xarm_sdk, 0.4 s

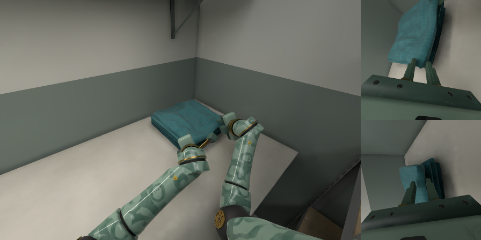R 663 -389 892, 86 -7 -50, -50 -25 -83, 26. L 579 -194 893, 82 -29 -50, -57 -28 -77, 26. Base. Head -18 35. Camera 183 -27 1313, 78 -25 -57, -31 -95 0
right.set_servo_cartesian([662.9, -388.6, 892.0, -120.9, -14.6, -86.1])
right.set_gripper_position(201)
left.set_servo_cartesian([579.5, -194.5, 893.2, -123.2, -22.9, -95.0])
left.set_gripper_position(199)
base.move(0.0, 0.0, 0.0)
head.move(-17.9, 35.0)

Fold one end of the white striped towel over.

right.set_servo_cartesian([633.5, -387.3, 894.7, -121.0, -14.6, -86.1])
left.set_servo_cartesian([551.5, -184.8, 896.2, -123.2, -22.9, -94.9])
base.move(0.0, 0.1, 0.0)
head.move(-17.7, 35.1)
